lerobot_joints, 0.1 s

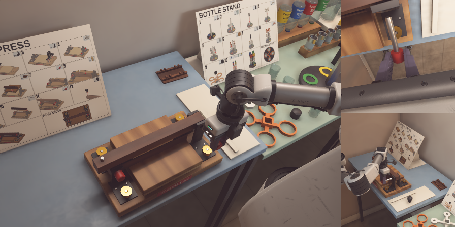R joints 91 108 -76 141 -68 85 48, 520 -80 920, 0 0 -100, 6 -100 0, 23. Torso joints 564. Base. Camera 145 398 1666, 53 -41 -74, -50 -86 12
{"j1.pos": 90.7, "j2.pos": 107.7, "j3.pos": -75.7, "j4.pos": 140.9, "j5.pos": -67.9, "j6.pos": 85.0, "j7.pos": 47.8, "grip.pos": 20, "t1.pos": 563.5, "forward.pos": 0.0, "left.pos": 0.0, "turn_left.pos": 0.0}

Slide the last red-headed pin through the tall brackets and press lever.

{"j1.pos": 90.8, "j2.pos": 107.7, "j3.pos": -75.7, "j4.pos": 141.0, "j5.pos": -68.0, "j6.pos": 84.9, "j7.pos": 47.9, "grip.pos": 0, "t1.pos": 563.5, "forward.pos": 0.0, "left.pos": 0.0, "turn_left.pos": 0.0}
